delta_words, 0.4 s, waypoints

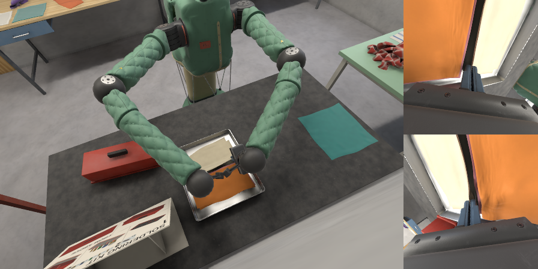R -92 775 288, -20 87 46, 34 50 -80, 2. L 85 777 362, -19 87 46, -34 -50 80, 2. Base. Camera 805, -6 84 53, 100 8 0

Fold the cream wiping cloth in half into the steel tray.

R left 2 up 6 away 5 tipaway 0 close 1 L left 2 up 7 away 6 close 1 B500500500
